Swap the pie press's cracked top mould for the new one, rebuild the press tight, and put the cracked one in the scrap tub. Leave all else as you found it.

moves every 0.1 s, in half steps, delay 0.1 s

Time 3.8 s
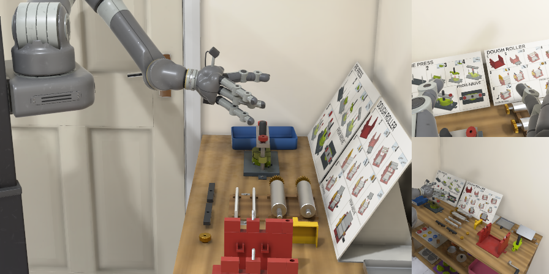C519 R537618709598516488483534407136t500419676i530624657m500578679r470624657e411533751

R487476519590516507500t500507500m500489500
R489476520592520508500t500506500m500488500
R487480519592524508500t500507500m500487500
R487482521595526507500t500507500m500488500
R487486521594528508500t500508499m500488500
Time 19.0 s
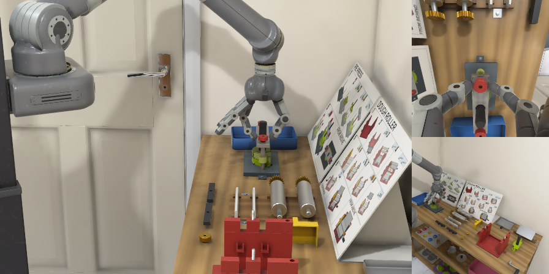C519 R542654721500600500401500511027t500473676i530624657m500523679r470625657e461529729

R501500498500496500500t500505500
R501500498500494500500t500505498i500498502m500491497r500499501
R501500498500492500500t500510496i500493506m500483493r500495504
R500500500500470500500t500514494m500476490r500492507
R500498500501428498500i500492506r500493506
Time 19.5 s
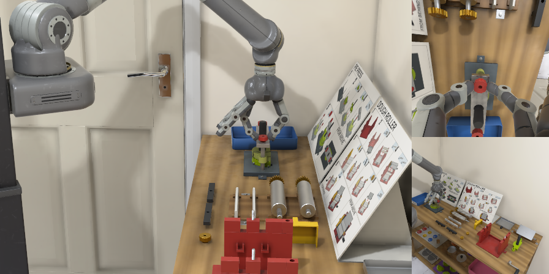C519 R542655721500600500400500498021t500476675i530619661m500521677r470621661e462528727

R500498500501396498500t500514495i500492506m500477491r500492506
R501498498500386500500i500492506r500492506
R500498500500384500500i500492505r500492505
R500498500500384500500i500492505r500492505
R500498500500384500500i500492505r500493505
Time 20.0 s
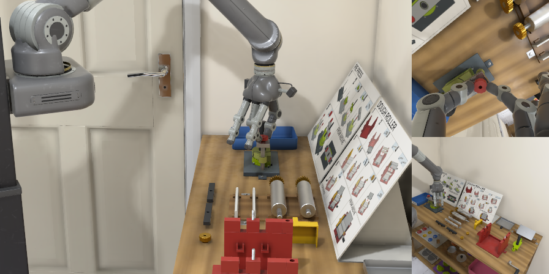C519 R542655721500600500454500411021t500476675i530608670m500521677r470608669e467521716

R500498500500386500500i500492505r500492505
R500498500502386501500i500492504r500495503e524482447
R500498500502386501500i500495502r500500499
R500498500500386500500i500497501r500500499
R499498502500386500500i500496501r500498501
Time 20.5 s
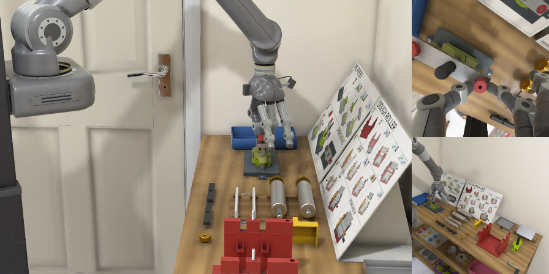C519 R542655720501600500560500420021t500476675i530598675m500521677r470603673e473516704

R499498502500386500500r500494503
R500498500500386500500
R499498502500386500500
R499498502499384502500r500497501
R499498502499384502500
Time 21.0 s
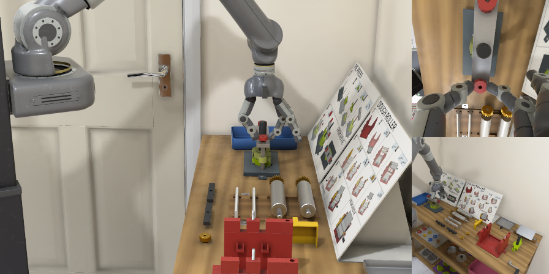C519 R542654721501600500598499519021t500476675i530594676m500521678r470597676e478515692

R500498500501386503500
R498498499502386501500
R498498499500386500500
R498498499500386500500
R498498499500388500500
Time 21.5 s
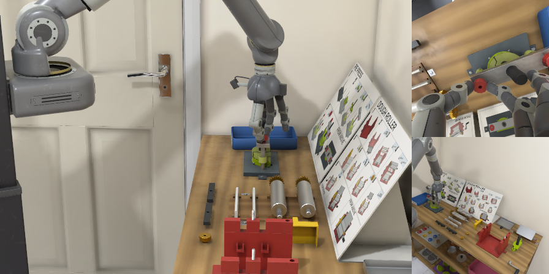C519 R542654721500600500527500596021t500476675i530594676m500521678r470595676e483516681

R498498499500390500500
R498498499500392500500
R498498499500392500500
R498498499500394500500e515514463
R500498500500396500500
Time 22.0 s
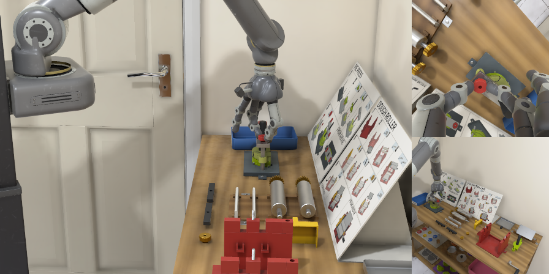C519 R542654721500600501429500571021t500476675i530594676m500521678r470595676e487519671

R498500499500396500500e518524453
R498500499500394500500e526542429
R498500499500396500500e528558417
R500500500500398500500e525568418
R500498500501424498500e518554441
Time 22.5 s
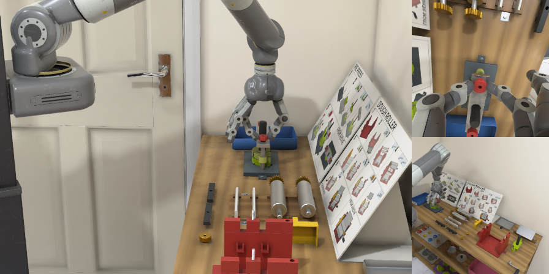C519 R542654721500600500403500477021t500476675i530594676m500520678r470595676e493532653

R500498500501468498500
R500498500500494500500
hold
hold
Rm500479492r500499500
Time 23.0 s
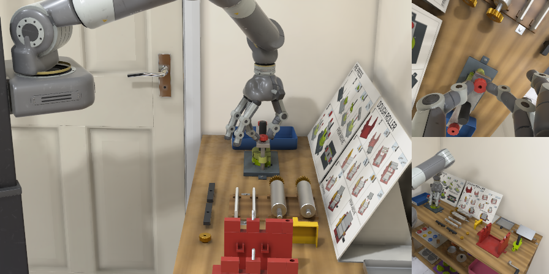C519 R542654721500600500407500463021t500476675i530594676m500520678r470595676e494535650

R500498500500502500500t500507498m500490497
R500498500500504500500t500499500m500500501r500501500
R500498500500508500500t500498500m500501500r500501500
R500498500500518500500t500497500m500502499
R500498500500552500500t500497500m500503499e490466530
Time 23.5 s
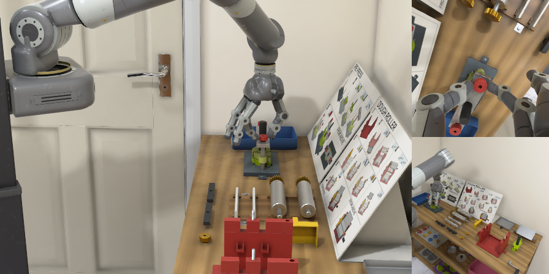C519 R542654721500600500404500471026t500474676i530594676m500523678r470596676e494535650

R498496499500588500500t500497500i500504498m500503500r500503498e478436564
R497494501500606500500m500503500e469428587
R500494500500612500500i500512494r500512494e463434597
R503492499500612500500i500515492r500516491e469454578
R503494499500608500500i500520488m500501500r500516490e480476548
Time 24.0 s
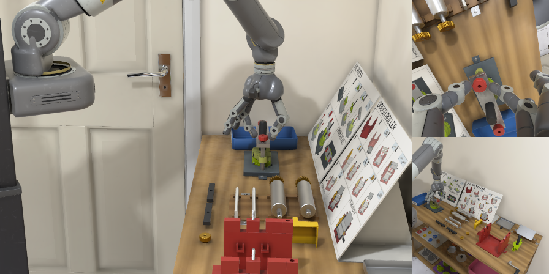C519 R542653721500600501423500563032t500471676i530605671m500526678r470606671e486518671

R501500498500606500500i500517489r500516489
R498500499500608500500i500511492r500512491
R497500501499608502500i500507494r500508493
R498500499499608502500r500503497
R500500500500610500500i500505496r500505496
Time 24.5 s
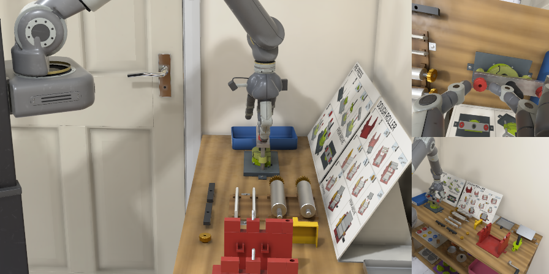C519 R542653721500600500516500599032t500471676i530621661m500527678r470620661e482515681

R500500500500612500500r500505496
R498500499500614500500r500504496
R500500500500614500500i500501499r500501499
R500498500500614500500r500501499
R500498500500614500500r500503497
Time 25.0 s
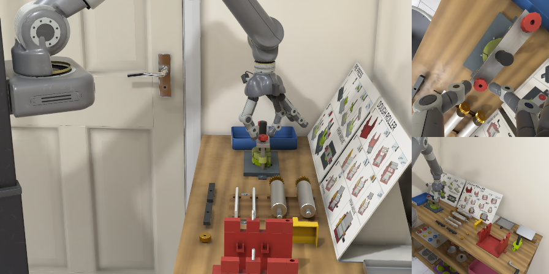C519 R542653721500600500596500529032t500471676i530625657m500527678r470623659e478514692

R500500500500614500500
R500500500500614500500
R500500500500614500500
R498500499500614500500
R498500499500614500500
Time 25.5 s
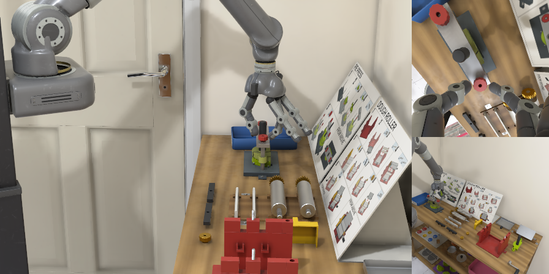C519 R542653721500600500568500427032t500471676i530625657m500527678r470622659e473515704

R500500500500614500500
R500502500500614500500
R499500502500614500500
R500500500500614500500
R500502500500614500500e483520539
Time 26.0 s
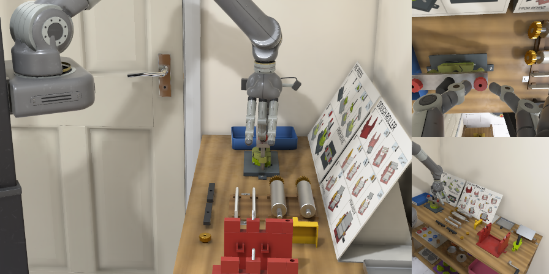C519 R542653721500600501464501407032t500471676i530625657m500527678r470622659e467519716

R500504500500612500500
R500504500500614500500
R500506500499614502500
R500506500499614502500
R500504500498592499500
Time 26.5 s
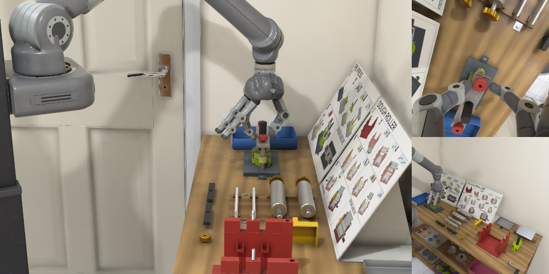C519 R542654721500600501400500491032t500471676i530625657m500527678r470622659e462528727

R500502500498544499500
R500502500500510500500
hold
R501500498
hold
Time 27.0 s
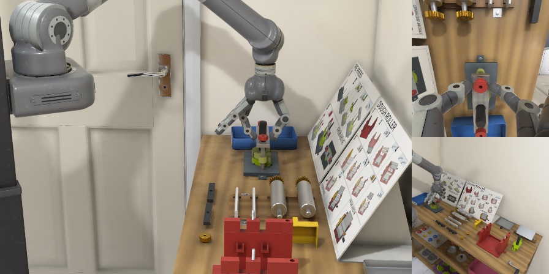C519 R542654721500600500401500512032t500471676i530625657m500527678r470622659e461530729

Rt500503500m500497500r500502498
R500498500500498500500t500505500m500495500
R500498500500496500500
R498500499500496500500t500505500m500495500r500503497
R500500500500494500500t500502499m500497499
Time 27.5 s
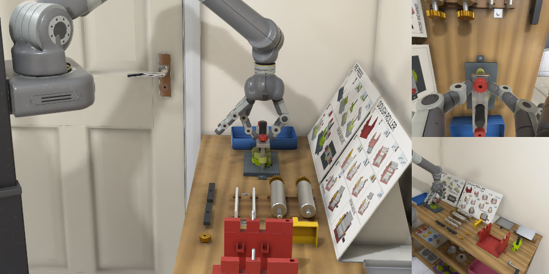C519 R542654721500600500400500509025t500475676i530625657m500523678r470621660e461530729

R500500500500492500500t500507498i500496504m500489496r500501499
R500500500500488500500t500512495i500493506m500480492r500497502
R500500500500450500500t500514495i500493506m500478491r500493505
R500500500500408500500t500515495i500492506m500478491r500493505
R501500498500388500500i500492506r500496503
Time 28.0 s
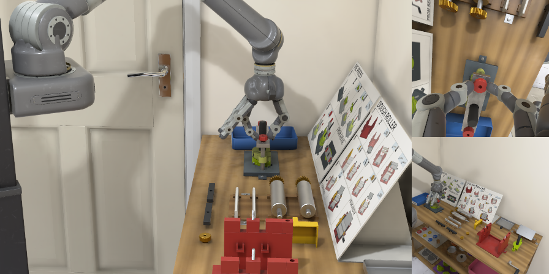C519 R542654721500600500405500469021t500476675i530617663m500521677r470610669e463526725

R500500500500384500500i500492506r500499501
R500498500500386500500i500492505
R500500500500386500500i500492505r500501499
R500500500500384500500i500493504
R500498500500386500500i500492504
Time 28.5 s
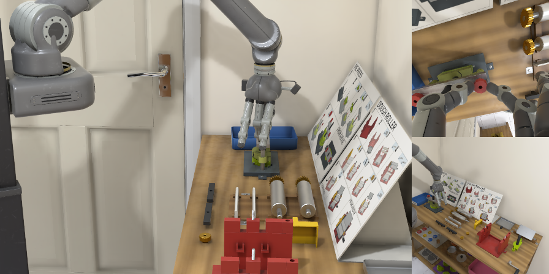C519 R542654721500600500486500401021t500477675i530605671m500521677r470608670e468519714

R500500500502386501500r500497502
R500500500502386501500i500494503r500495503
R500500500500384500500i500494503
R500500500500384500500
R500500500500386500500
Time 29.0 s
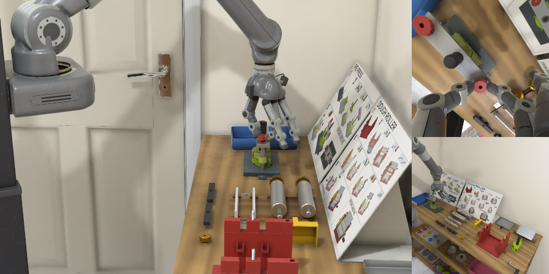C519 R542654721501600500583500444021t500477675i530596676m500521677r470603673e474516702

R500500500500386500500r500498501
R500500500499386502500
R500500500499386502500
R500500500500386500500
R500500500500384500500r500498501
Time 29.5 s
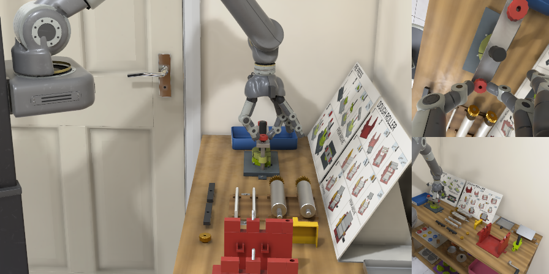C519 R542654721501600500587500550021t500477675i530595676m500521677r470602674e479515690

R499500502500384500500
R500500500499386502500
R498500499499388502500
R498500499500390500500
R498500499500392500500
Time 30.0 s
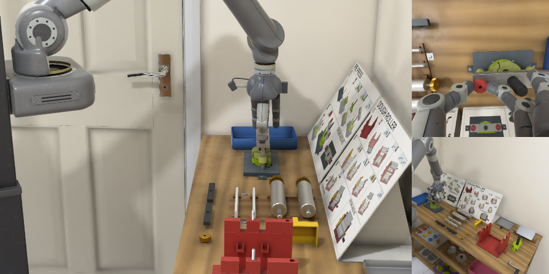C519 R542654721500600500495500600021t500477675i530595676m500521677r470600674e483516680

R498500499500392500500
R498500499500392500500
R498500499499394502500e516516459
R498500499499396502500e518522453
R498500499500396500500e523532438
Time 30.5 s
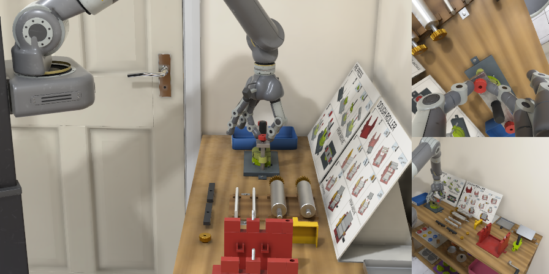C519 R542654721500600500411500546021t500476675i530595676m500521677r470600674e488520669

R498500499500396500500e529550419
R498502499502396501500e529564413
R500500500502406501500e524566424
R500500500500446500500
Re504514487
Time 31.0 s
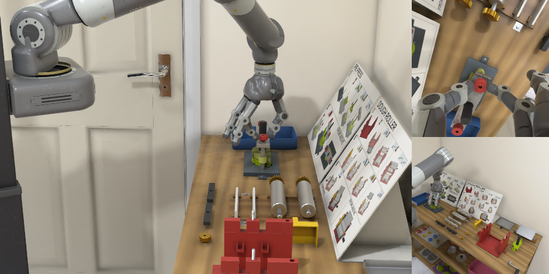C519 R542654721500600500407500464021t500476676i530595676m500521677r470600674e494534651

R500500500
hold
R500500500500500500500
Rt500514495m500479492r500499500
R500500500500502500500t500507498m500490497
R500500500500504500500t500499500m500500501r500501500
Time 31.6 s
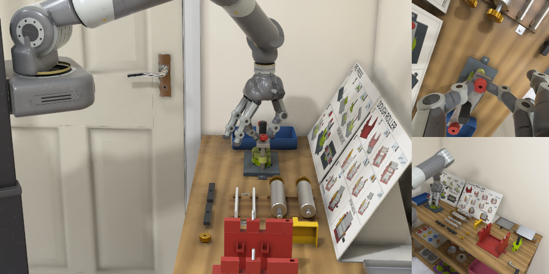C519 R542654721500600500407500463021t500476676i530595676m500521677r470599675e494534650

R500500500500506500500t500498500m500501500r500501500
R500500500500510500500t500497500m500502500
R498500499500538500500t500497500m500503499e493478521
R498496499500576500500e482444555
R498494499500598500500e471428581
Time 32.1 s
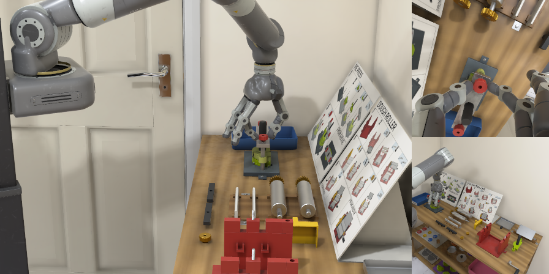C519 R542654720500600500401500486028t500473676i530595676m500524678r470600675e492529656

R502492501500604500500e471442575
R502492501500606500500t500499500i500512494r500510494e476462559
R503494499500604500500i500517491m500501501r500516489e480472548
R501498498500604500500i500521487r500517488
R498500499500604500500i500517487r500512491
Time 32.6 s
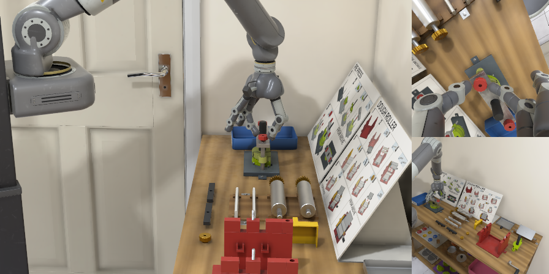C519 R542652721500600500436500577031t500471676i530608670m500526678r470611668e486518672

R500500500500604500500i500512491r500510492
R500500500500608500500i500508493r500507494
R500500500500610500500
R498498499500608500500i500501499
R498498499500608500500r500501499
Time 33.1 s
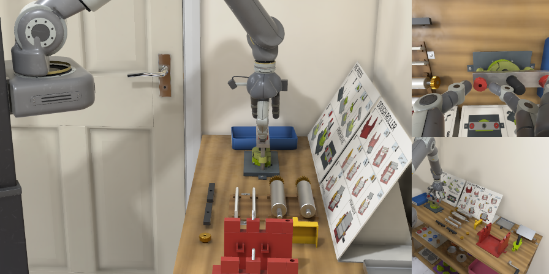C519 R542653721500600500534500594032t500471676i530620661m500527678r470624658e482515682

R498500499500610500500i500503497
R500500500500610500500i500504496
R500500500500608500500i500504496
R500500500500608500500i500503497
R500500500500610500500
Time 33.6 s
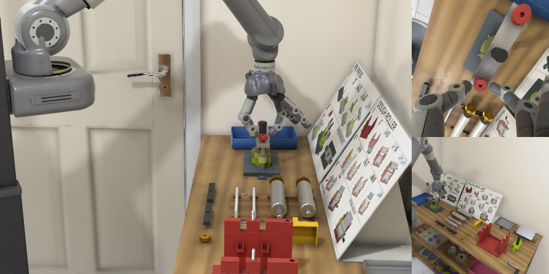C519 R542653721500600500599500516032t500471676i530620661m500527678r470624657e478514692

R500500500500610500500i500503497
R500500500500608500500i500503497
R500500500500608500500i500503497
R500500500500608500500i500503497
R500500500500610500500i500507494
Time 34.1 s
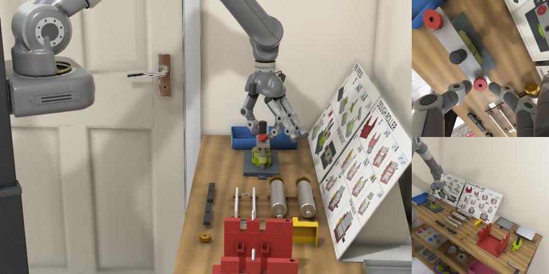C519 R542652721500600500561500421032t500471676i530618663m500527678r470624657e473515703

R500500500500610500500
R500500500498610499500
R500500500498608499500
R499502502500608500500
R500504500500608500500e483518537
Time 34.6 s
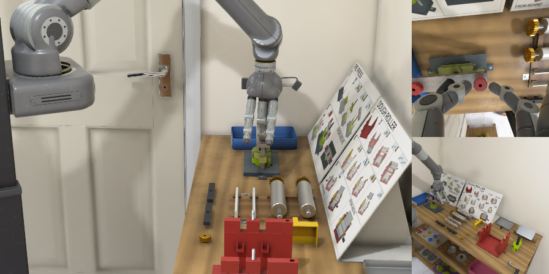C519 R542653721500600500460500408032t500471676i530625657m500527678r470624657e467519715

R500506500498608499500
R500506500498610499500
R499506502500596500500
R500504500500552500500
hold
